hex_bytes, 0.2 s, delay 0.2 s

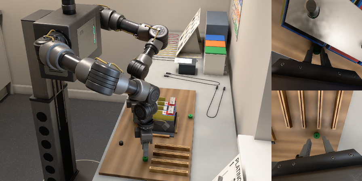R 34 935 1186, -1 100 0, 8 0 -100, 38. L -7 976 1496, 0 100 1, 8 1 -100, 24. Base. Camera 1009, 0 48 88, 100 1 0

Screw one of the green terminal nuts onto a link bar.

800800800800800800A7480C7F37138047FD790FFA800800800
